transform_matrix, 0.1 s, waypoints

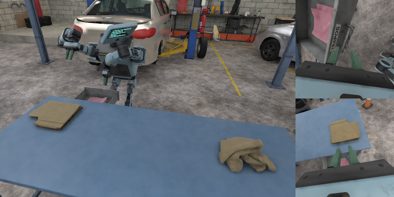R 638 -172 1143, 70 0 -72, 0 -100 0, 24. L 358 -29 801, 53 2 -85, -85 -9 -53, 36. Base. Camera 1831 675 1588, -84 -16 -51, -20 98 2
right matrix: 0.716 -0.004 0.698 0.638 -0.002 -1.000 -0.004 -0.172 0.698 0.001 -0.716 1.143; gripper: 0.024
left matrix: 0.084 -0.845 0.528 0.358 -0.996 -0.087 0.019 -0.029 0.030 -0.527 -0.849 0.801; gripper: 0.036
base: 0.000 0.000 0.000

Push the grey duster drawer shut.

right matrix: 0.694 -0.004 0.720 0.641 -0.003 -1.000 -0.004 -0.174 0.720 0.001 -0.694 1.148
left matrix: 0.042 -0.840 0.542 0.356 -0.999 -0.043 0.012 -0.031 0.013 -0.542 -0.841 0.794
base: 0.001 0.000 0.000
